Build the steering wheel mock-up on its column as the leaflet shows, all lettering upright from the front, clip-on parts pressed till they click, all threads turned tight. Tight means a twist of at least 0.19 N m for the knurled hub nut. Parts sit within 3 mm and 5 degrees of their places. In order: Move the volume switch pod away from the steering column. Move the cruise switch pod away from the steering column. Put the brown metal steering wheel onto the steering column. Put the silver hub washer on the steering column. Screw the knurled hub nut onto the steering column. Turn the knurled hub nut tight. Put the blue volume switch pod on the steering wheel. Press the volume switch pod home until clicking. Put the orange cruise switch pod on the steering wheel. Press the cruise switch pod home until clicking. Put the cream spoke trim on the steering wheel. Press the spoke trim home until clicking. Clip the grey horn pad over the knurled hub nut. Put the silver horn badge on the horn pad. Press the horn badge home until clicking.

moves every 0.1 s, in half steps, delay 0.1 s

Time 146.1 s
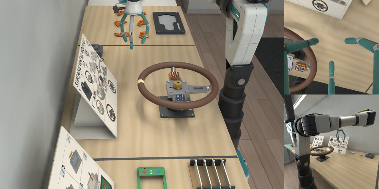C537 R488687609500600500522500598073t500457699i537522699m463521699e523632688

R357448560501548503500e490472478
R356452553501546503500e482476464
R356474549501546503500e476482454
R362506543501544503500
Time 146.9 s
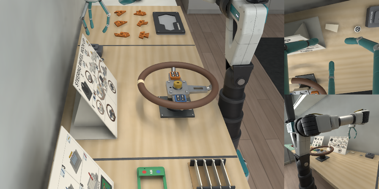C537 R445687625501600500564500577073t500457699i537522699m463521699e516632676

R481632501501504503500
R491632499
R497632498
R497626498
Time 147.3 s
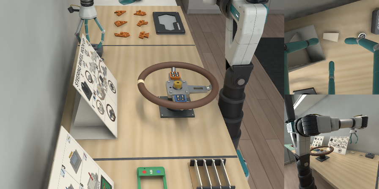C537 R441711625500600500566500575073t500457699i537522699m463521699e515642676

R499606497
R499578497
R502546497
hold
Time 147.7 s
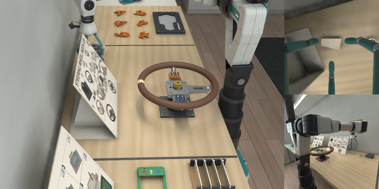C537 R440725625500600500566500575073t500457699i537522699m463521699e515649675

hold
hold
R503498499
hold
R503508499
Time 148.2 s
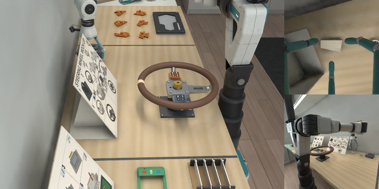C537 R441727625499600500566500575073t500457699i537522699m463521699e515649675

R503524499
R504542500
R504556500
R504560500
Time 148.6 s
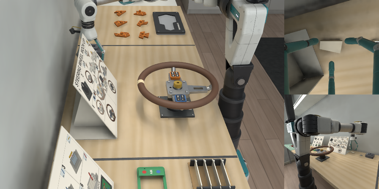C537 R441732626499600500566500575073t500457699i537522699m463521699e516652675

R503554499
R503540499
R503522499
hold
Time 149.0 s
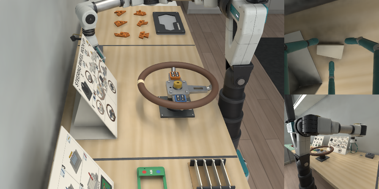C537 R441740626500600500566500575073t500457699i537522699m463521699e516656674

R504502498
hold
hold
Rt500503500i498499500m502499500
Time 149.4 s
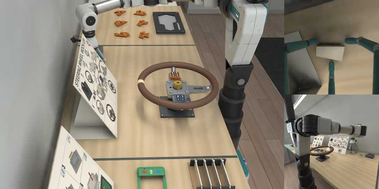C537 R441741626499600500566500575073t500457699i537522699m463521699e516656674

Rt500508500i493496500m507496500
Rt500512500i490494500m510494500
Rt500512500i490494500m510494500
Rt500502500i497498500m503498500
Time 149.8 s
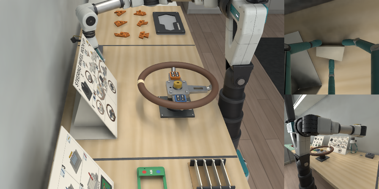C537 R441741626499600500566500575051t500469699i528516699m472516699e516656674

Rt500505499i493496498m508495498
hold
Rt500506499i492497499m509495498
Rt500505499i493499499m510495498
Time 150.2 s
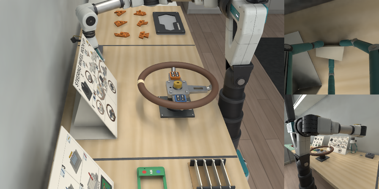C537 R441741626499600500566500575047t500471699i526514699m473515699e516656674

hold
Ri495501499m509494498
hold
Ri495502499m508494498
hold
